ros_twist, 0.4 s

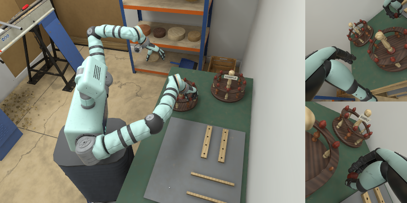R 587 140 1019, 0 0 -100, 97 25 0, 12, tips 13 26 104, 20 49 106, 5 51 106. L 401 371 1147, 0 0 -100, -100 0 0, 81, tips 13 10 103, 18 -89 104, 3 -90 105. Base. Camera 412 -739 2014, -3 66 -75, 100 -4 -8

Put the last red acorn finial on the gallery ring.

right_twist: {linear: {x: -0.015, y: 0.086, z: -0.037}, angular: {x: 0.00, y: 0.00, z: 0.02}}
right_gripper: {position: 0.009}
right_thumb: {thumb_x: 0.000, thumb_y: -0.004, thumb_z: 0.000}
right_index: {index_x: 0.000, index_y: 0.000, index_z: 0.000}
right_middle: {middle_x: 0.000, middle_y: 0.000, middle_z: 0.000}
left_twist: {linear: {x: -0.001, y: 0.001, z: 0.000}, angular: {x: 0.00, y: 0.00, z: 0.00}}
left_gripper: {position: 0.081}
left_thumb: {thumb_x: 0.000, thumb_y: 0.000, thumb_z: 0.000}
left_index: {index_x: 0.000, index_y: 0.000, index_z: 0.000}
left_middle: {middle_x: 0.000, middle_y: 0.000, middle_z: 0.000}
cmd_vel: {linear: {x: 0.000, y: 0.000}, angular: {z: 0.000}}
